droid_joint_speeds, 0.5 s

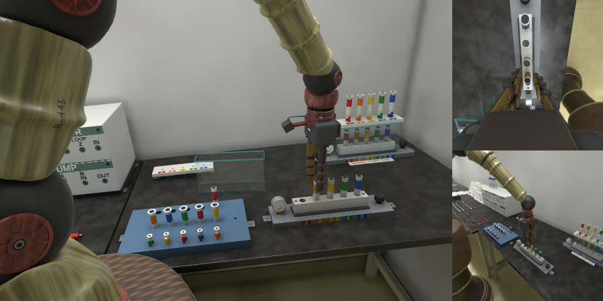R joints 64 29 30 78 0 43 42, 308 -579 912, 0 0 -100, -96 28 0, 26. Torso joints 254. Base. Camera -278 -142 1352, 86 -28 -43, -35 -93 -9

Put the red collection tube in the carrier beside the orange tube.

[-0.07, -0.18, -0.02, 0.11, 0.00, 0.09, 0.07, 0.80, 0.000, 0.000, 0.000, 0.000]
